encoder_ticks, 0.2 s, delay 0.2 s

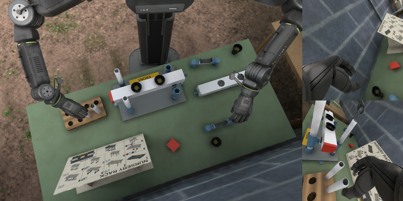R joints 64 75 -88 84 125 -48 -73, 470 -390 216, -1 1 -100, 49 87 0, 52, tips 13 7 104, 18 72 106, 3 72 105, -11 72 102, -23 73 92. L joints 88 73 -105 111 50 -28 42, 552 280 323, 24 -10 -97, -91 33 -26, 24, tips 13 -21 105, 17 -58 106, 4 -58 105, -10 -58 102, -23 -60 92. Torso joints 861. Base. Camera 700 -63 1215, -25 1 -97, 5 100 0
2771,2902,1046,3006,3469,1504,1217,52,13,7,104,18,72,106,3,72,105,-11,72,102,-23,73,92,3052,2877,852,3309,2620,1733,2527,24,13,-21,105,17,-58,106,4,-58,105,-10,-58,102,-23,-60,92,861,0,0,2048

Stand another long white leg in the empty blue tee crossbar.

2765,2898,1044,2999,3464,1515,1216,52,13,7,104,18,72,105,3,71,105,-11,72,102,-23,73,92,3052,2876,852,3309,2621,1733,2527,25,13,-21,105,17,-58,106,4,-58,105,-10,-59,103,-23,-61,92,861,0,0,2048
